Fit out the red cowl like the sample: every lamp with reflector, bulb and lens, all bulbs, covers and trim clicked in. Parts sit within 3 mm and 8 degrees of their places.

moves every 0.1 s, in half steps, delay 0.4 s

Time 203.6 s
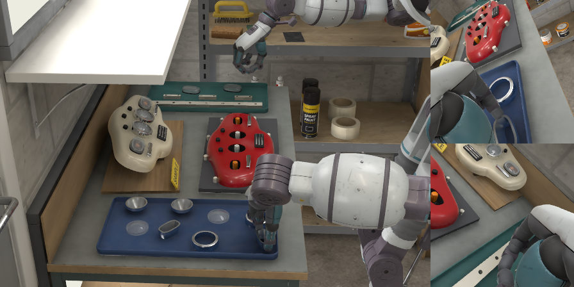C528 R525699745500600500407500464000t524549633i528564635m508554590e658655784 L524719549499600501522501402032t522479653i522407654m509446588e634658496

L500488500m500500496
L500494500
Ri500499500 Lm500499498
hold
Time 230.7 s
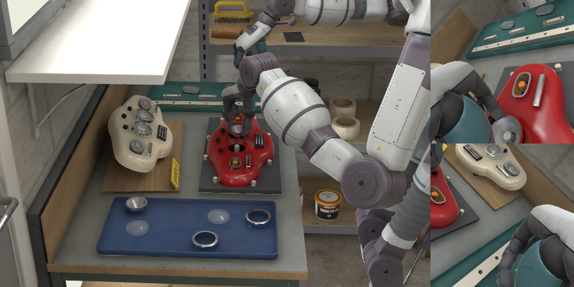C528 R525699745500600500407500464000t524548633i528565635m509554586e658655784 L513710667499600500559500419031t522478653i522408655m509445579e586690555

hold
Lt500496500i501504500
Rt500502499i500498499 L500500500t501500500i501500500
Lt500501500i500499500
L500498500
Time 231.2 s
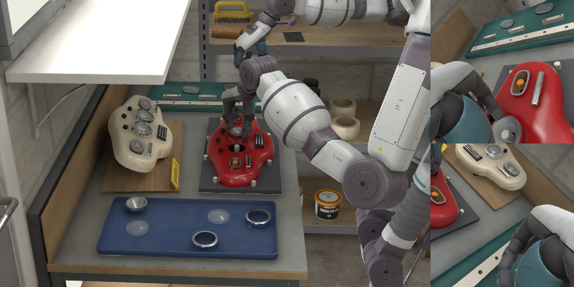C528 R525699745500600500407500464000t524548633i528565635m509554586e658655784 L513711667499600500559501419031t522478653i522409655m509445579e587690554

L500490500t500501500i500499500
L500484500t500501500i500499500
L498482500t500504500i500496500
L498486500t500503500i500495500m500501502
Lm500501507
Ri501499500 Lm500502509
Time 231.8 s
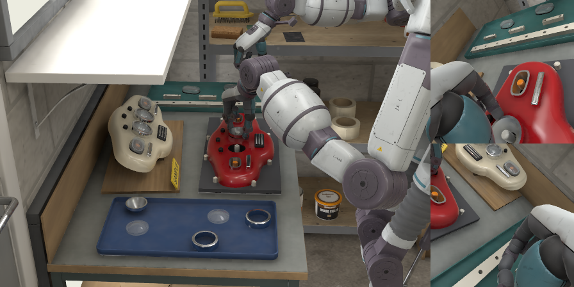C528 R525699745500600500407500464000t524548633i528565635m509554586e658655784 L513711667499600500559500419033t522479653i522407655m509445579e587690554

Lm500501509
Ri500499499 Li499500500m500500507
L500498498i499499500
L495490486500496500500m500499503
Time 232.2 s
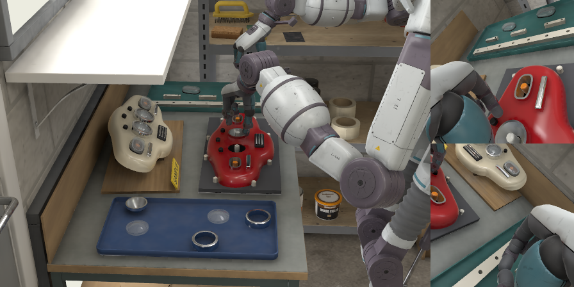C528 R525699745500600500407500464000t524548633i528565635m509554586e658655784 L512708667499600500559500419038t522482653i522402655m509446581e585690555

L486482467500492500500
L478472442500488500500
L471466424500486500500
L464464411500486500500
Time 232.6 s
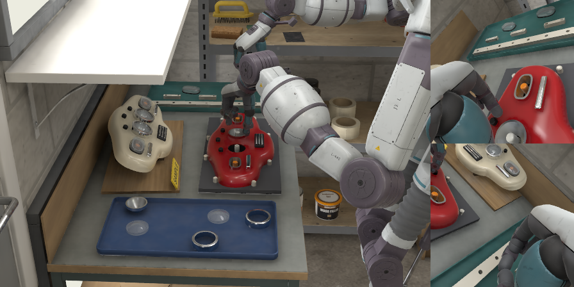C528 R525699745500600500407500464000t524548633i528565635m509554586e658655784 L512708667499600500559500419038t522483653i521402655m509446591e585690555

L458470405498484500500
L456478403498482500500
L456484403500478500500
L454490403500476500500
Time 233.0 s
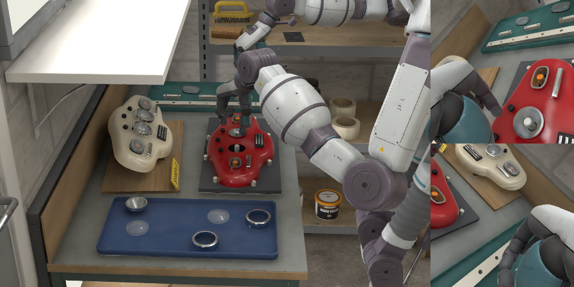C528 R525699745500600500407500464000t524548633i528565635m509554586e658655784 L508702656499600500565501424039t522483653i521401655m509446593e586688548

L452496403498478500500
L452500403498480500500
L452500405500480500500
L452500403500480500500
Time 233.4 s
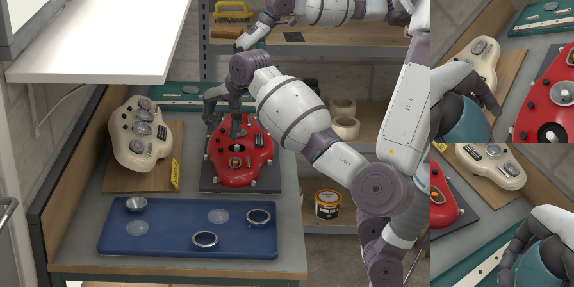C528 R525699745500600500407500464000t524548633i528565635m509554586e658655784 L499697636499600500575501434039t522483653i521401655m509446593e587683537

L452502405500480500500
L448504406498480500500e508488476
L442510410498478500500
L431518421498476502500
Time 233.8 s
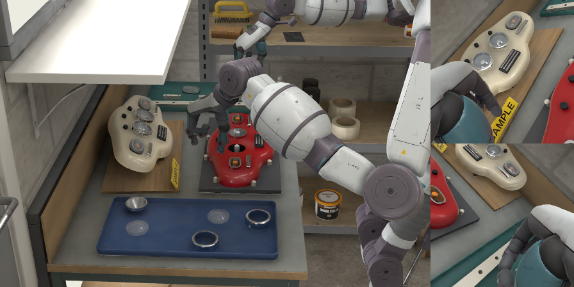C528 R525699745500600500407500464000t524548633i528565635m509554586e658655784 L488696613500600500585500447039t522483653i521401655m509446593e590678525

L422528437498476502500
L415538456500478502500
Rt501502500i500498500 L410546472500480502500
L411550488498482502500
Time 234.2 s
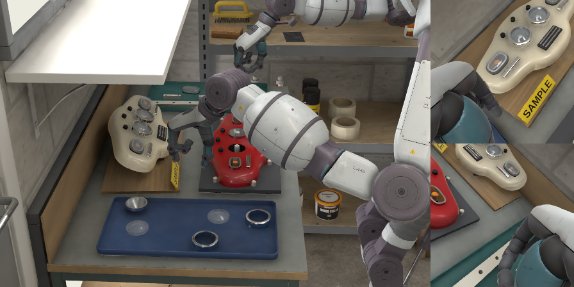C528 R525699745500600500407500464000t524548633i528565635m509554586e658655784 L477698594500600500592500461039t522483653i521401655m509446593e591675522

L418548501498482502500
L435540508498486502500
Rt500501499 L455528507498492502500
L478512505500496502500
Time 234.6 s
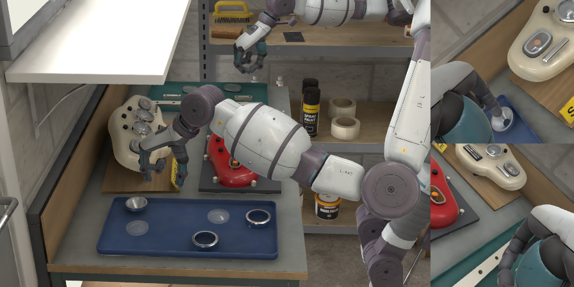C528 R525699745500600500407500464000t524548633i528565635m509554586e658655784 L461704585500600500597500474039t522483653i521401655m509446593e585676526

L494504504500498502500
hold
hold
hold
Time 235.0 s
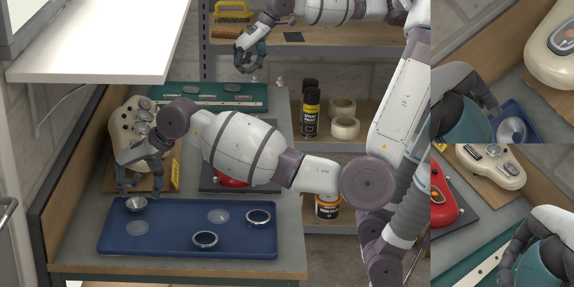C528 R525699745500600500407500464000t524548633i528565636m509554586e658655784 L447713585501600499599499484039t522483653i521401655m509446593e576678536

hold
L496512502
L494522504
L496528502
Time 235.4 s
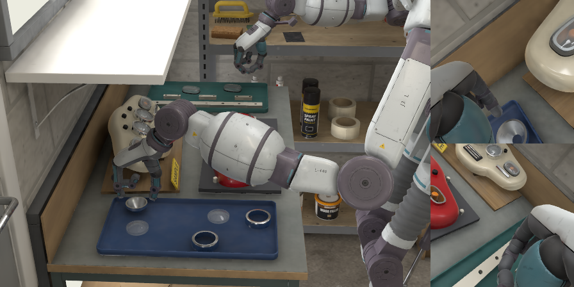C528 R525699745500600500407500464000t524548633i528565636m509554586e658655784 L446713585500600499599500485039t522483653i521401655m509446593e576678536

L498526500500500502500
L500518500
hold
hold
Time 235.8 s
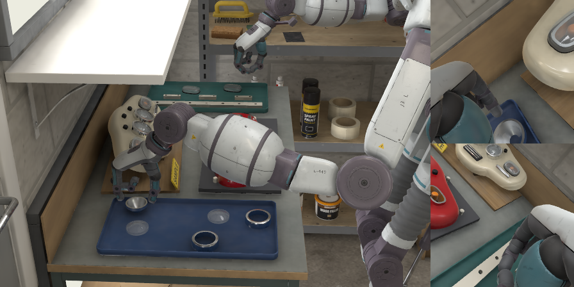C528 R525699745500600500407500464000t524548633i528565636m509554586e658655784 L446716586500600499599500485039t522483653i521401655m509446593e576679537

hold
Lt499498500i500502500
Lt499495500i500505500
Lt500495500
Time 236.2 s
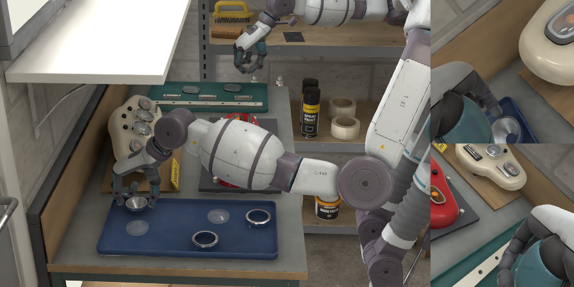C528 R525698745500600500407500464000t524548633i528565636m509554586e658655784 L445719585499600499599501485039t522483653i521401655m509446593e577679538

Lt500496500i500505500
Lt500496500i500505500
Lt501500500i500501500
Lt501496499i501504499m500500498
Lt501494499i501506499m500501496
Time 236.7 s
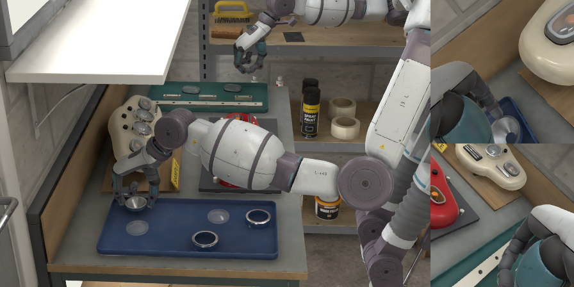C528 R525699745500600500407500464000t524548633i528565636m509554586e658655784 L445719585499600499599501485033t521479653i521405655m509446593e577679538

Lt500494499
L500496500t500493499i501507499m500500496
L500492500m500500496
L500484500m500500496
L500480500m500500496
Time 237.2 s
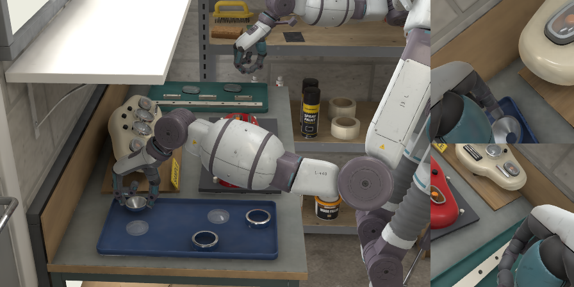C528 R525699745500600500407500464000t524548633i528565636m509554586e658655784 L445719586499600499599501485031t522478653i522407654m509446591e577679538

L500478500
L500478500m500500496
L500480500
L498484500m500499497
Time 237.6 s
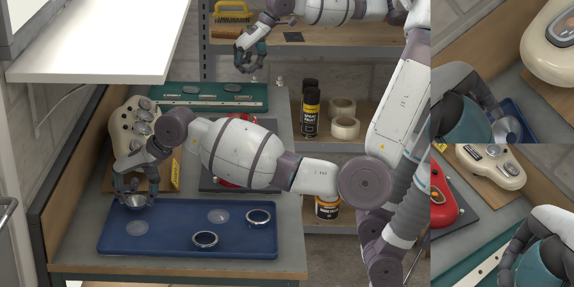C528 R525699745500600500407500464000t524548633i528565636m509554586e658655784 L445718586499600499599501485030t522478653i522407654m509446586e576679538

hold
L500498500
Lm500499499
hold
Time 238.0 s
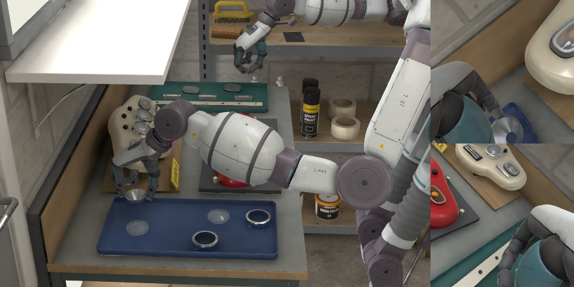C528 R525699745500600500407500464000t524548633i528565636m509554586e658655784 L446713586499600499599501485030t522478653i522407654m509446581e576678537

L502498498
L514488495500502500500
L533476492
L557460494500504500500
L578450499500504498500
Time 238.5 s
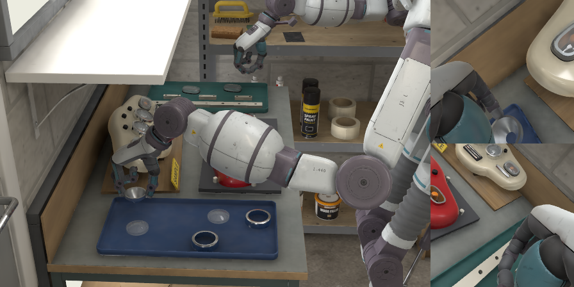C528 R525699745500600500407500464000t524548633i528565636m509554586e658655784 L445712586499600499599501485031t522478653i522407654m509444579e575678537

L589452518500506498500
L589464542500506498500
L584478564500506498500
L577488579500508498500
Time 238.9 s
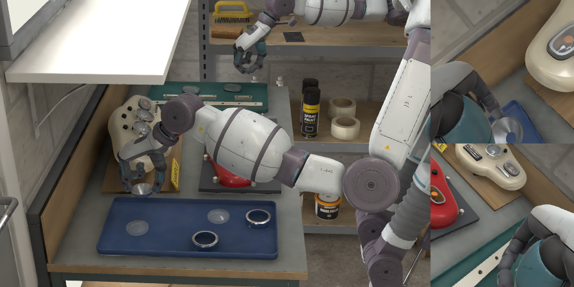C528 R525699745500600500407500464000t524548633i528565636m509554586e658655784 L452707585499600499599501483031t522478653i522407654m509444579e580678533

L572498589500508498500
L568500589500506498500
L568500589502506498500
L568498589
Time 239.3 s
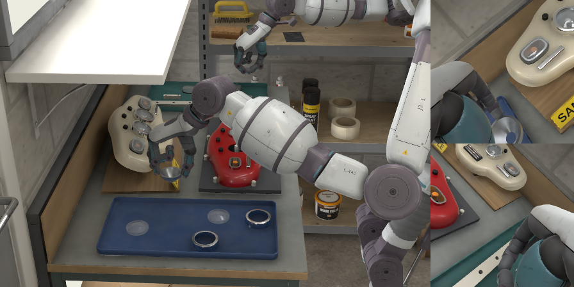C528 R525699745500600500407500464000t524548633i528565636m509554586e658655784 L470699592499600499598501479031t522478653i522407654m509444579e589679529

L568500589500506498500
L568500589
L568500589500506500500
L568502587500506500500
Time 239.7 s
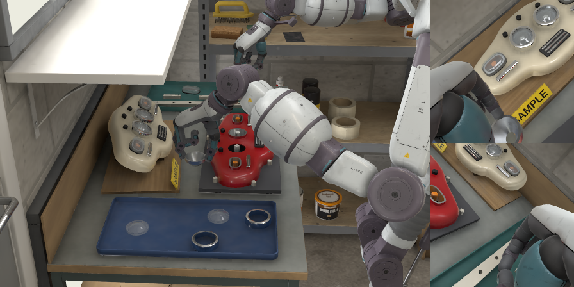C528 R525699745500600500407500464000t524548633i528565636m509554586e658655784 L485699610499600500597501475031t522478653i522407654m509444579e594684535

L563510584500506498500
L553518580500506498500
L536524559
L520524535
